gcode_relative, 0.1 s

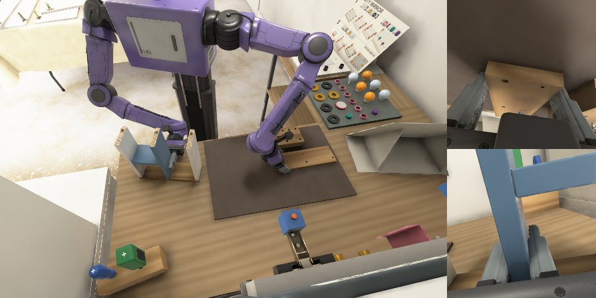R 451 85 67, 98 17 7, 17 -99 0, 20. L 293 530 29, -23 53 -82, -92 -40 0, 79. Base. Camera 794 414 799, -54 -15 -83, -24 97 -2

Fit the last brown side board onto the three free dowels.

T1 G91 G1 X0.4 Y0.2 Z0.4 A0.1 B-0.3 C0.1 S50.3
T2 G91 G1 X0.4 Y-0.5 Z11.9 A0.0 B0.0 C0.0 S69.2
